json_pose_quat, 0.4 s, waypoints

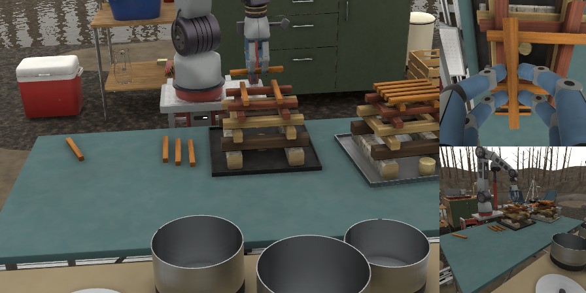R 605 167 238, 0 0 -100, 100 6 0, 10, tips 18 -13 146, 18 13 146, -18 13 146, -18 -13 146. Base. Camera 2271 8 820, -90 2 -44, 5 100 -4
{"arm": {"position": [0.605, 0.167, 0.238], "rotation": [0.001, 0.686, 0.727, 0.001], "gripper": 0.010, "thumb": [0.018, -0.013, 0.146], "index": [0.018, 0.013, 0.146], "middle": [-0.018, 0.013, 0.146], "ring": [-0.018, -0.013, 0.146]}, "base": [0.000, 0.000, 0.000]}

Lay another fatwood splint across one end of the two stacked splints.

{"arm": {"position": [0.584, 0.172, 0.222], "rotation": [-0.001, 0.710, 0.704, 0.001], "gripper": 0.000, "thumb": [0.018, -0.003, 0.142], "index": [0.018, -0.001, 0.141], "middle": [-0.018, -0.001, 0.140], "ring": [-0.018, 0.001, 0.140]}}
